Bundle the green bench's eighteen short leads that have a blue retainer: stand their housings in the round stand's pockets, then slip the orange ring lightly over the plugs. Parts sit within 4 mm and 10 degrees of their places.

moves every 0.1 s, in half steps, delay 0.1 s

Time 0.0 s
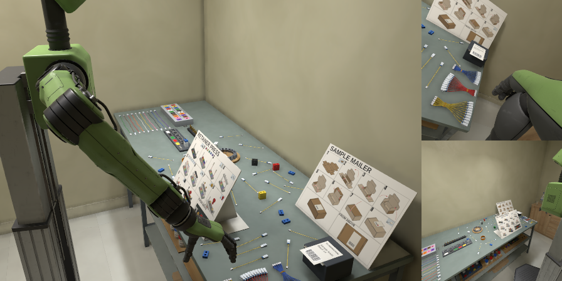C524 R500671446500600501599500517096t515488623i521606624m504606625r487607622e436564424

hold
Rm500498500
Ri498500500m500481499r500489501
Ri496500500m500456485r500458494
Ri495500500m502444462r502436467
Ri496500500m502457456r503447447
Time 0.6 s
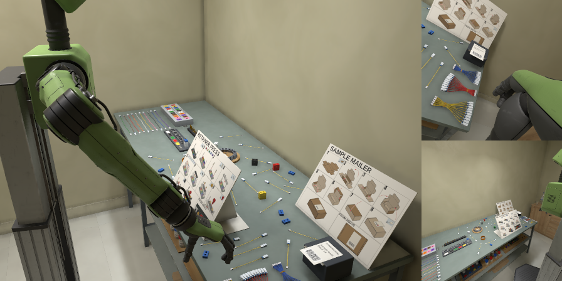C524 R500671446500600501599500517087t515488623i518605624m504575619r487580621e436564424

Rm502480467r502475456
Rr501495477
Rm500498493r500499493
Rt500501500i500497501m500500495r500500494
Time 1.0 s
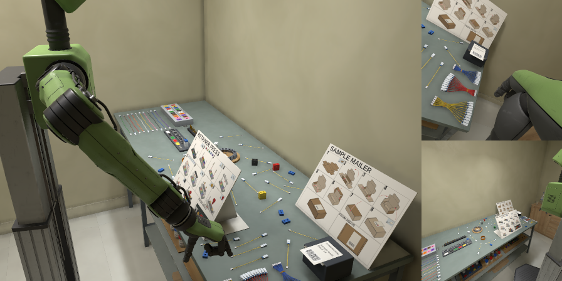C524 R500671446500600501599500517072t515488623i515605624m506543578r490540571e436564424

Rt500509501i500486501r500501496
Rt500512501i500484499
Rt500514500i500486496
Rt500512494i500488485
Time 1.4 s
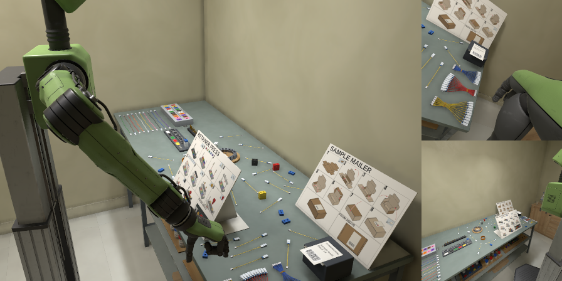C524 R500671446500600501599500517055t515497624i516590624m506544574r490540566e436564424

Rt500513487i501488484
Rt501512484i501490488
Rt501511487i501490495
Rt501513493i501490499
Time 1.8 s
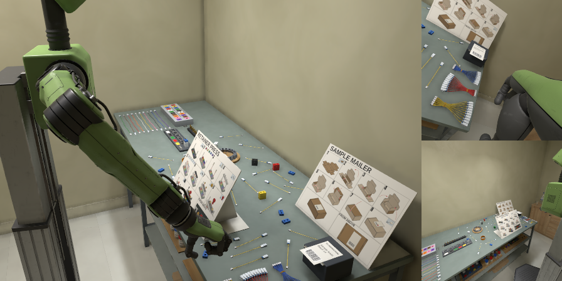C524 R500671446500600501599500517031t516514611i516576608m506544574r490540566e436564424

Ri501488500
Rt501511499i501495500
Ri501495500
Rt501505500
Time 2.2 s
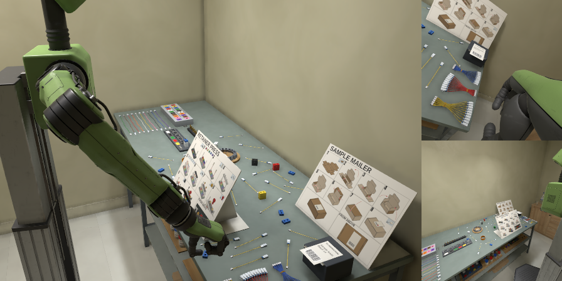C524 R500671446500600501599500517013t517526606i518565608m506543574r490540566e436564424

Rt500500501i500499499
Rt500500498i501493497m500500499r500500499
Rt500501500i500499500m500500501r501500500
Rt500503498i500496499m501500500r500500499
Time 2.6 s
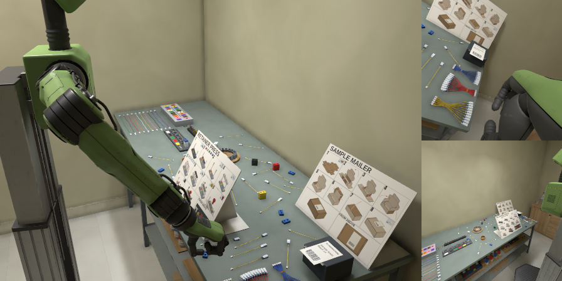C524 R500671446500600501599500517008t517529606i518561606m506543573r490540566e436564424

Rt501510497i501493497m500500497r500500497
Rt500501500i500499500m500501500r499500500
Rt500499502i499504502m500500501r500500501
Ri499506503
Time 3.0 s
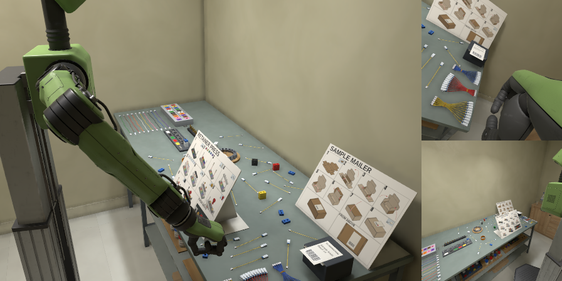C524 R500671446500600501599500517001t518535604i519557606m506544572r490540564e436564424

Rt500498501m500500501
hold
hold
E510499
E534496
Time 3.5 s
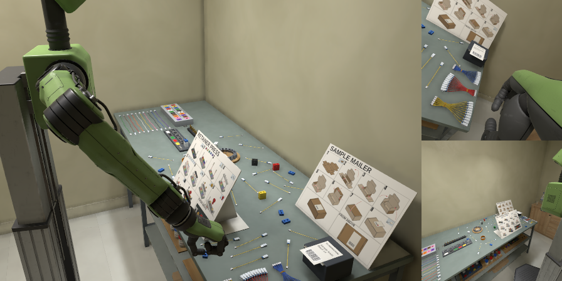C524 R500671446500600501599500517006t518532606i518562608m506544574r490540566e436564424

E568492
E599489
E617487
E616487
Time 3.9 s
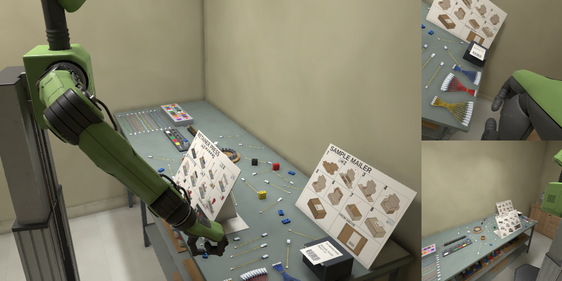C524 R500671446500600501599500517006t518532606i518562608m506544574r490540566e436564424

E598489
E565493
hold
hold
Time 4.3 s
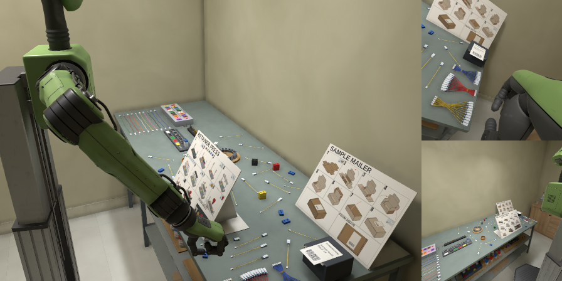C524 R500671446500600501599500517006t518532606i518562608m506544574r490540566e436564424

hold
hold
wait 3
E491499
E472498
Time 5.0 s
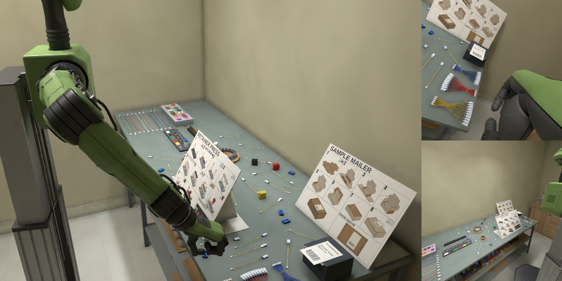C524 R500671446500600501599500517006t518532606i518562608m506544574r490540566e436564424

E446497
E417496
E390495
E366493
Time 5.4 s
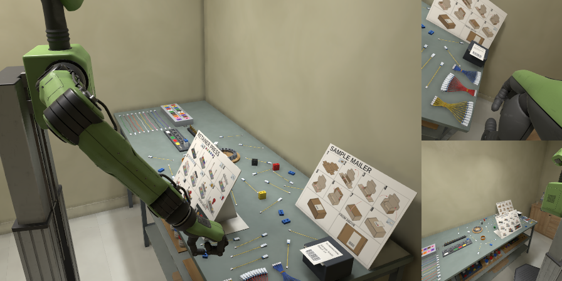C524 R500671446500600501599500517006t518532606i518562608m506544574r490540566e436564424

E348492
E334492
E327492
E327492
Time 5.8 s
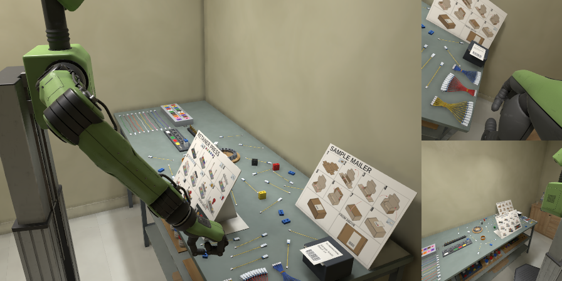C524 R500671446500600501599500517006t518532606i518562608m506544574r490540566e436564424

E332492
E344492
E362493
E385494
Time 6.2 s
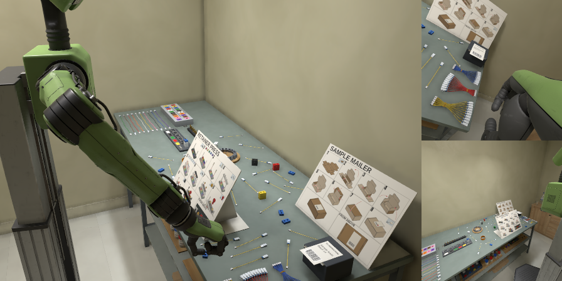C524 R500671446500600501599500517006t518532606i518562608m506544574r490540566e436564424

E412495
E442497
hold
hold
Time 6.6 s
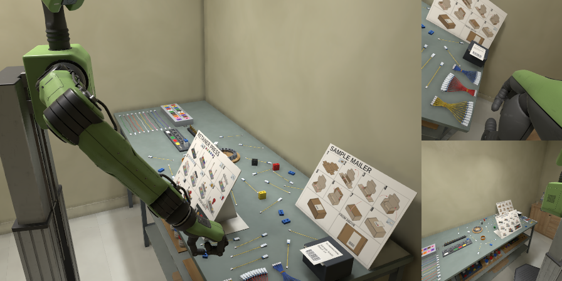C524 R500671446500600501599500517006t518532606i518562608m506544574r490540566e436564424

hold
hold
hold
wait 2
R521484485497502492500
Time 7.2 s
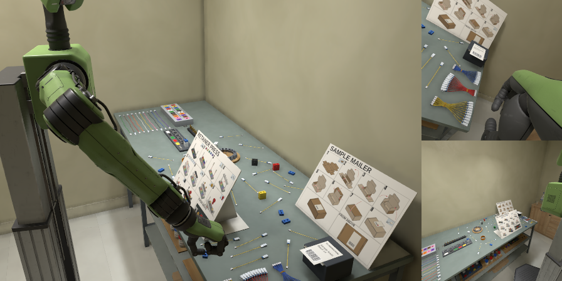C524 R500671446500600501599500517006t518532606i518562608m506544574r490540566e436564424

R544468468491504484500
R559450452488506477500
R568438441486508473500
R570428432485512472500
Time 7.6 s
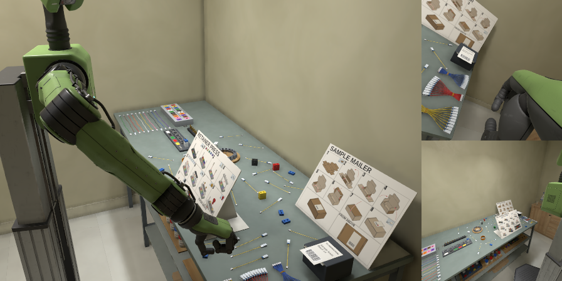C524 R509665440510599495599491514006t518532606i518562608m506544574r490540566e434564423

R566424428483514470500
R561420427483514470500
R554418424483514470500
R547414422485516472500
